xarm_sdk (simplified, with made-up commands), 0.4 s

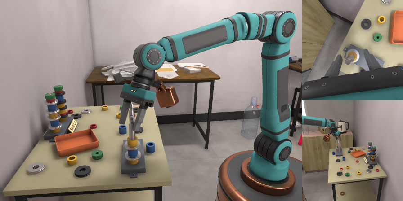R 742 343 161, 29 29 -91, 71 -71 0, 60. Camera 668 1002 489, 1 -94 -35, -100 0 -1
arm.set_servo_cartesian([742.4, 342.9, 160.7, 179.9, -23.9, 45.1])
arm.set_gripper_position(462)

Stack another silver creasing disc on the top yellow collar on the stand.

arm.set_servo_cartesian([836.4, 347.8, 207.4, 180.0, -24.4, 42.0])
arm.set_gripper_position(507)
